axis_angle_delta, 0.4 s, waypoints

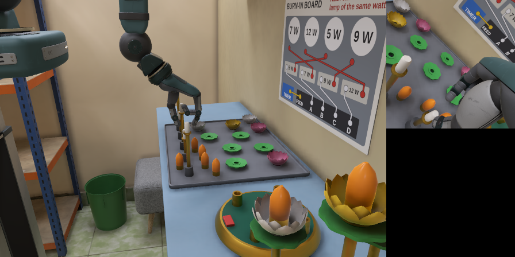R 454 13 924, 0 0 -100, 100 -1 0, 16, tips 15 25 124, 15 69 125, 6 43 74. Base. Camera 371 -736 1193, 12 92 -36, 99 -15 -3

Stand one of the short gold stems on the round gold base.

position: 0.0 0.0 -3.4; rotation: -0.78 0.34 -0.53 0.1; gripper: 0.6; thumb: 0.0 0.8 0.0; index: 0.0 -0.7 0.0; middle: 0.0 0.0 0.0
base: 0.0 0.0 0.0
